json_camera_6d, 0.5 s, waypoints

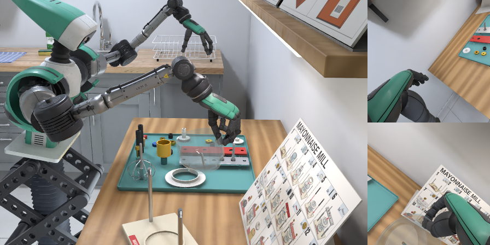R 102 45 1097, 1 93 36, 100 0 0, 0, tips 16 40 124, 18 51 124, 8 51 124, -10 43 56, -22 42 51. L 52 -310 1840, -1 94 35, -92 -14 36, 96, tips 15 12 123, 21 -106 124, 4 -106 125, -13 -107 122, -28 -104 102. Base. Camera 640, 0 -94 -35
{"right": {"position": [0.102, 0.045, 1.097], "rotation": [0.003, -0.357, 0.934, 1.000, -0.004, -0.005], "gripper": 0.000, "thumb": [0.016, 0.040, 0.124], "index": [0.018, 0.051, 0.124], "middle": [0.008, 0.051, 0.124], "ring": [-0.010, 0.043, 0.056], "little": [-0.022, 0.042, 0.051]}, "left": {"position": [0.052, -0.310, 1.840], "rotation": [-0.391, 0.323, -0.862, -0.920, -0.143, 0.364], "gripper": 0.096, "thumb": [0.015, 0.012, 0.123], "index": [0.021, -0.106, 0.124], "middle": [0.004, -0.106, 0.125], "ring": [-0.013, -0.107, 0.122], "little": [-0.028, -0.104, 0.102]}, "base": [0.000, 0.000, 0.000]}

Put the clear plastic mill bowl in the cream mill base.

{"right": {"position": [0.042, 0.035, 0.991], "rotation": [-0.022, -0.355, 0.935, 1.000, -0.002, 0.023], "gripper": 0.000, "thumb": [0.020, 0.075, 0.105], "index": [0.019, 0.037, 0.118], "middle": [0.004, 0.039, 0.117], "ring": [-0.010, 0.043, 0.056], "little": [-0.022, 0.042, 0.051]}, "left": {"position": [0.052, -0.310, 1.840], "rotation": [-0.391, 0.323, -0.862, -0.920, -0.143, 0.364], "gripper": 0.096, "thumb": [0.015, 0.012, 0.123], "index": [0.021, -0.106, 0.124], "middle": [0.004, -0.106, 0.125], "ring": [-0.013, -0.107, 0.122], "little": [-0.028, -0.104, 0.102]}, "base": [0.000, 0.000, 0.000]}
